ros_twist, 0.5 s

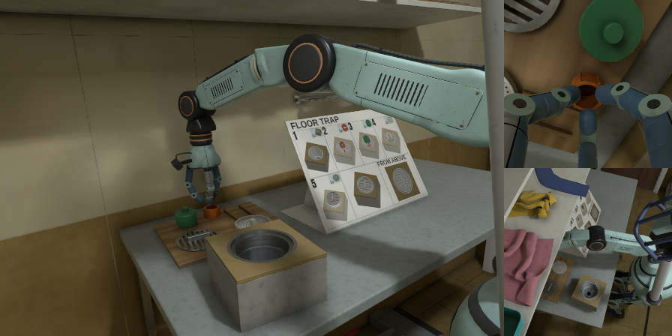R 609 263 71, 0 0 -100, 100 -9 0, 18, tips 0 -17 146, 15 8 146, -15 8 146. Base. Camera -210 540 369, 86 -44 -25, -47 -88 -6

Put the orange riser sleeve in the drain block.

twist: {linear: {x: -0.013, y: -0.013, z: -0.002}, angular: {x: -0.01, y: 0.00, z: 1.09}}
gripper: {position: 0.018}
thumb: {thumb_x: 0.000, thumb_y: 0.000, thumb_z: 0.000}
index: {index_x: 0.000, index_y: 0.000, index_z: 0.000}
middle: {middle_x: 0.000, middle_y: 0.000, middle_z: 0.000}
cmd_vel: {linear: {x: 0.000, y: 0.000}, angular: {z: 0.000}}
